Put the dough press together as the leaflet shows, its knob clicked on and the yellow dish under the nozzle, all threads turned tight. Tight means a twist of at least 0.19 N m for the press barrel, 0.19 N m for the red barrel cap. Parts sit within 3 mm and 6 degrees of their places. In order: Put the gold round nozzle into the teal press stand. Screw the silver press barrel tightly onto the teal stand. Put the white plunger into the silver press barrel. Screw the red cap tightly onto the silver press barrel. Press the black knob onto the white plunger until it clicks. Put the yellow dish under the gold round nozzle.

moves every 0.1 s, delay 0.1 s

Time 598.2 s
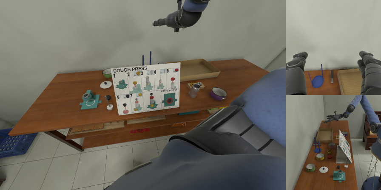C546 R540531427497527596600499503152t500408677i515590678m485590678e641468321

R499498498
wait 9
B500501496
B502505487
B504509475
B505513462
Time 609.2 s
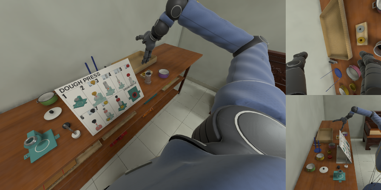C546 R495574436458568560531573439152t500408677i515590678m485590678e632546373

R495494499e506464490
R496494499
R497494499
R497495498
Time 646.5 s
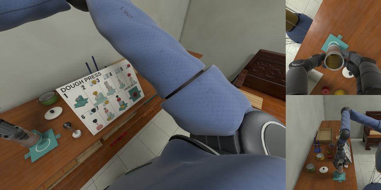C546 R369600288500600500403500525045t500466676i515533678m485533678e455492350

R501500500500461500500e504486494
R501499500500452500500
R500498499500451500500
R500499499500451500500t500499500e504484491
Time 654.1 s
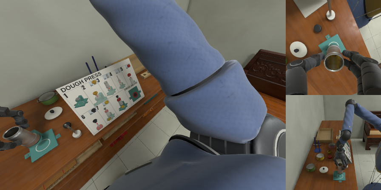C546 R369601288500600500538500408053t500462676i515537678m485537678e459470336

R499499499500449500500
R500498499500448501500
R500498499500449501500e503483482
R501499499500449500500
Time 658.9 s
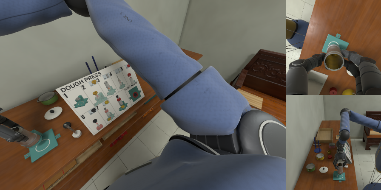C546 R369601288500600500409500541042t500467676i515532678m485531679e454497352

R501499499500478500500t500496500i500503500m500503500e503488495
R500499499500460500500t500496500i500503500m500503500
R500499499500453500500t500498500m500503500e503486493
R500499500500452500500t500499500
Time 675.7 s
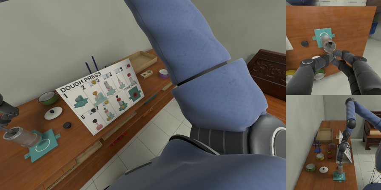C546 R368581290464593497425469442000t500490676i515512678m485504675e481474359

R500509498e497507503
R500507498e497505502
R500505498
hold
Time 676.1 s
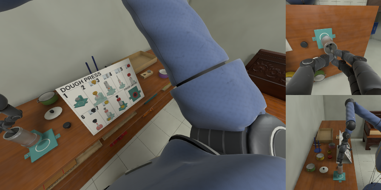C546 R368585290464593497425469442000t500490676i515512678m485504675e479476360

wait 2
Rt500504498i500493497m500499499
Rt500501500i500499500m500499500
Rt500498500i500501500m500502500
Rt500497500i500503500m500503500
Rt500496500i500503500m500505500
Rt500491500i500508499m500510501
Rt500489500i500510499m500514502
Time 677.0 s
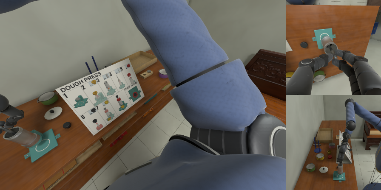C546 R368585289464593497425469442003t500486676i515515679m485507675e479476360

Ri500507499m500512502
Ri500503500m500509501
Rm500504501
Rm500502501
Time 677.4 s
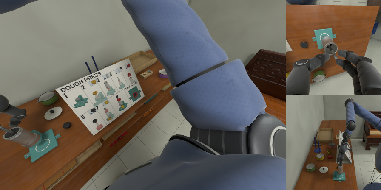C546 R368585289464593497425469442023t500476676i515523678m485521677e479476360

Rt500500501m500501501
hold
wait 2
R503490499
R506481500
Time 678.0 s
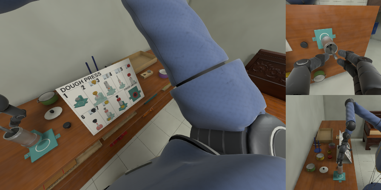C546 R369584289464593497425469442024t500476677i515523678m485522678e480476360

R507476504501499499500
R503476511503497498500t500496500i500504501m500504500
R492484524505495497500t500488500i500512501m500512500e506487493
R481495536507494497500t500480500i500520500m500520500e498492492
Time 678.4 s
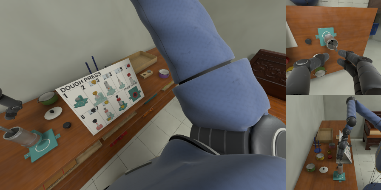C546 R369575296466594499427473437031t500472677i515526678m485526678e485470358

R474504542509493498500t500477500i500523500m500524500e492499494
R472509544509493499500e489503495
R472511544509493500500e489505497
R472513543509493501500e489508499
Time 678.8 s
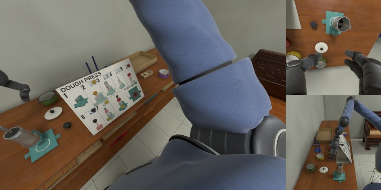C546 R359578313468595506433482428074t500451677i515547679m485547678e482470356

R475515544508492501500e490511502
R479517545507492501500e493513506
R487519547506492500500e497513510
R497521547506492500500e502513512
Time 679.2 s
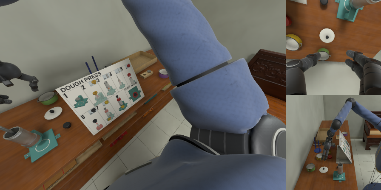C546 R349586336467594511444490418077t500450677i515549678m485549678e478475358

R511521545506493499500e511510516
R524522540506493499500e519508518
R535520533506492498500e526504519
R542518525505492497500e529503519
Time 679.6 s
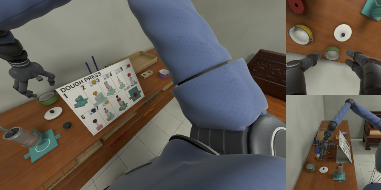C546 R356595353467593515452497412077t500450677i515549678m485549678e483477363

R546516520504492496500e531500517
R548516516502492494500e530500515
R548517515500492492500e526502514
R547519515498492489500e521504512
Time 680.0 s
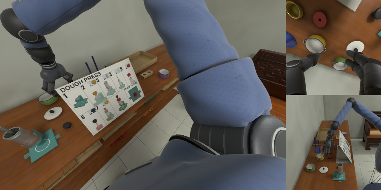C546 R379604363473595515466505406077t500450677i515549678m485549678e500477372

R544523514496492487500e513507510
R540526513495492486500e504510508
R530528510494493486500e493513506
R520528506494494487500e484515503
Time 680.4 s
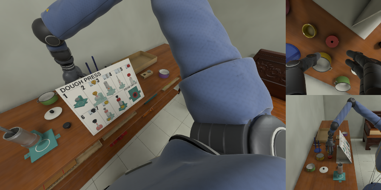C546 R396614368488599507477504403077t500450677i515549678m485549678e504479375

R510521503495496490500e482513501
R503512500497498494500
R501505499499499497500
hold
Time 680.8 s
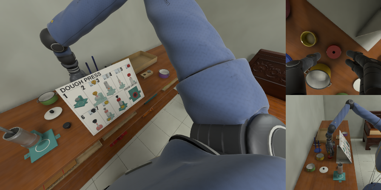C546 R400622369500600499483499401077t500450677i515549678m485549678e499484375

hold
hold
R500507499t500504500i500496500m500496500
R500516499t500505500i500495500m500495500
R500521499
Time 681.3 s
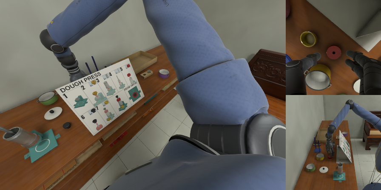C546 R400625369500600500483500401074t500451677i515548678m485548678e497486376

R500520499t500502500i500499500m500499500
R500515499t500507499i500495499m500495499
R500508499t500503499i500497499m500498499e496506501
R500503498t500508498i500493499m500494499
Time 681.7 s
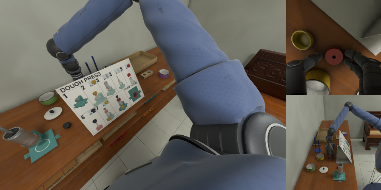C546 R400633369500600500483500401064t500457677i515543678m485544678e495490378

R500500498t500498500i500501500m500500501
Rm500501501
Rt500503501i500497501m500497501
Rt500504501m500495500
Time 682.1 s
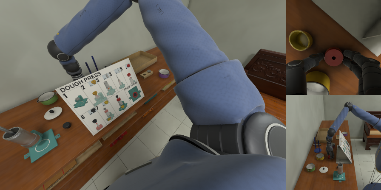C546 R400633369500600500483500401063t500457676i515542678m485543678e495490378

Rt500505500i500495500
R500499499t500505500i500495500m500494500
Rt500505500i500495500m500495500
Rt500501500i500499500m500499500
Rt500506499i500496499m500495499
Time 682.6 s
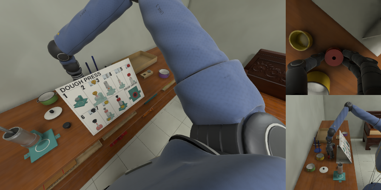C546 R401633369500600500483500401052t500463677i515536678m485537678e495490378

Rt500512497i500491498m500491498
Rt500517495i500487497m500487497
hold
Rt500516496i500487497m500486497
Ri500486497
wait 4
R500498499
hold
hold
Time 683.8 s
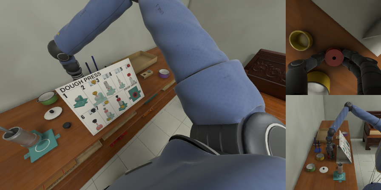C546 R401633369500600500483500401049t500464676i515536678m485537678e495490378

R500499499
hold
R500494499501499501500
R499486498502498502500
R495477496503495504500
R489471493505490506500
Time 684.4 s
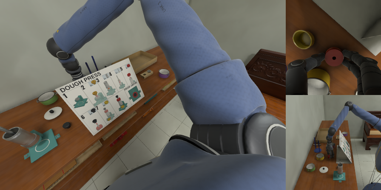C546 R400628369497600502487502401049t500464676i515536678m485537678e498486377

R483469490507487508500e505478489
R478470488508486509500
R475471486508486508500
R474472486508486508500
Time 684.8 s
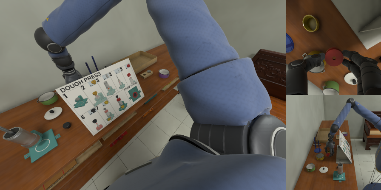C546 R390615365483598511506513401049t500464676i515536678m485537678e499477371

R471473486508485507500
R469472485507485506500e491486485
R466472484506484504500e487486483
R464470483506483503500e484487482
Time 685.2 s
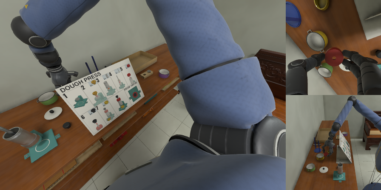C546 R376603359472595516528524407049t500464676i515536678m485537678e495470364

R463471482506483501500e481489481
R463470481505483500500e479489478
R464469479504483499500
R467467478505483499500
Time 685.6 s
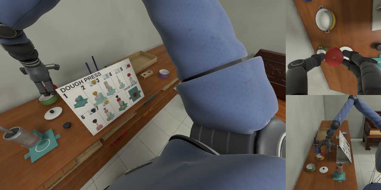C546 R360591351468593515551531419049t500464676i515536678m485537678e487464354

R471466475505482499500
R475465471505482499500e487485473
R480464469505483499500e491482471
R486464466505483498500e495481473
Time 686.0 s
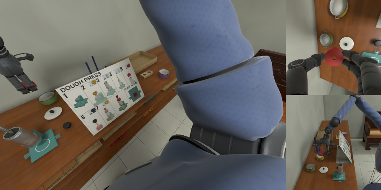C546 R349575339466593513571535439049t500464676i515536678m485537678e482456341

R493463465504483498500e500481476
R499464463504483498500e505480477
R505465463504483498500e509479477
R510466462504482498500e513479478
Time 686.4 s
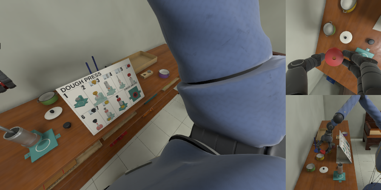C546 R348560324466593511585536462049t500464676i515536678m485537678e484446330

R515468462504482498500
R518470463505483498500
R521472463504483498500
R523475462504482498500e522481483
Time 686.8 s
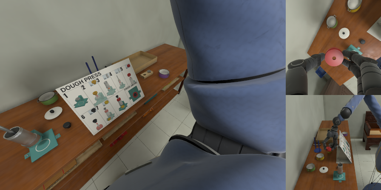C546 R355548310466593509592535485049t500464676i515536678m485537678e490439323

R525481461504482497500e520483483
R525489459503483496500e516487485
R523502460502483495500
R520517466502484493500
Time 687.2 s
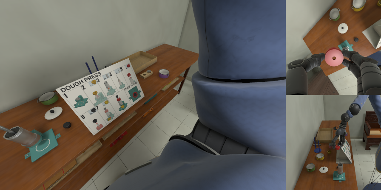C546 R365542293467594505594532512049t500464676i515536678m485537678e500431315

R515529473502484491500
R509535480502485490500
R505537487501485489500e472508491
R503538491501486489500
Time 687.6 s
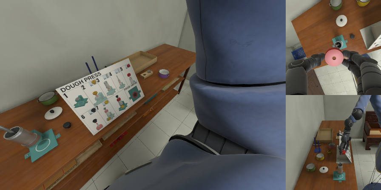C546 R372557282481598502591516538049t500464676i515536678m485537678e492432309

R502537494500487489500
R501534496500487489500
R500527499500490491500
R499517498500493494500
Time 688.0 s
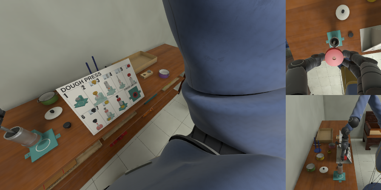C546 R373571281496600500584504554049t500464676i515536678m485537678e482436306

R501509498500496497500
R501503499
hold
hold
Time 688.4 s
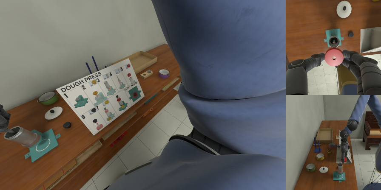C546 R373575281500600500582500558049t500464676i515536678m485537678e476438305

hold
R498499501500499500500
R496500503500497500500
R494502507500495500500
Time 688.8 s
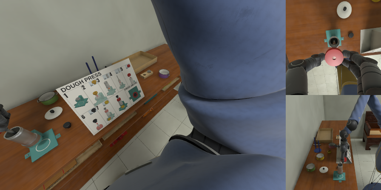C546 R372575282500600500581500559049t500464676i515536678m485537678e476439305

R492503510500493500500
R491504511500492500500e492507504
R492503510500492500500e491510510
R493502508501494500500e493508509
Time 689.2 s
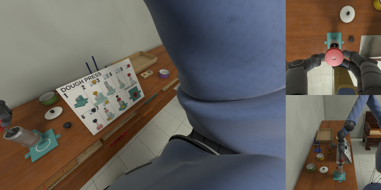C546 R368577287500600499573500568049t500464676i515536678m485537678e473441307

R496501505501496500500
R499502502
R500502500e497506510
R500503499500500501500e496509515
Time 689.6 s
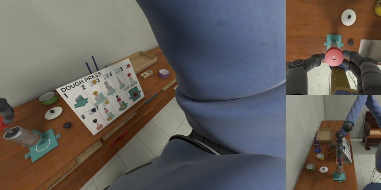C546 R367578288500600500571500571049t500464676i515536678m485537678e471443309

R500504500e496508512
R501503499e496506507
R501501498e497504503
Re498502501
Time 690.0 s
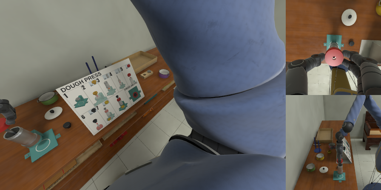C546 R367580288500600500571500571049t500464676i515536678m485537678e471445312

hold
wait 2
R500502499
R500506499
R501509499
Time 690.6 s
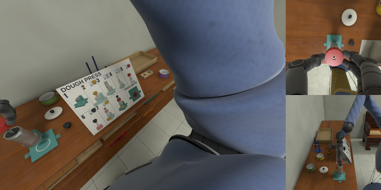C546 R367581288500600500571500571049t500464676i515536678m485537678e470446312

R501510499
R501512499
R501514499
R501514499
